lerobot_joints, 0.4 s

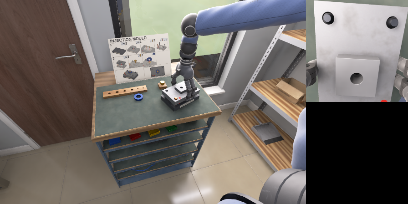R joints 120 52 -128 110 -71 12 -52, 714 -396 81, 0 0 -100, -97 -26 0, 113, tips 0 -68 177, 15 67 178, -15 67 178. Torso joints 657. Camera 136 -34 617, 69 -22 -69, -31 -95 0
{"j1.pos": 120.2, "j2.pos": 52.4, "j3.pos": -128.3, "j4.pos": 109.5, "j5.pos": -71.3, "j6.pos": 12.2, "j7.pos": -52.1, "grip.pos": 74, "thumb_x.pos": 0.0, "thumb_y.pos": -68.5, "thumb_z.pos": 176.9, "index_x.pos": 15.2, "index_y.pos": 66.9, "index_z.pos": 178.1, "middle_x.pos": -15.2, "middle_y.pos": 66.9, "middle_z.pos": 178.4, "t1.pos": 657.2}

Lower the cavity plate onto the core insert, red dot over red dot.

{"j1.pos": 119.1, "j2.pos": 52.6, "j3.pos": -128.3, "j4.pos": 109.5, "j5.pos": -70.4, "j6.pos": 11.1, "j7.pos": -52.1, "grip.pos": 64, "thumb_x.pos": 0.0, "thumb_y.pos": -23.8, "thumb_z.pos": 172.0, "index_x.pos": 15.2, "index_y.pos": 30.2, "index_z.pos": 176.0, "middle_x.pos": -15.2, "middle_y.pos": 32.1, "middle_z.pos": 177.3, "t1.pos": 659.0}
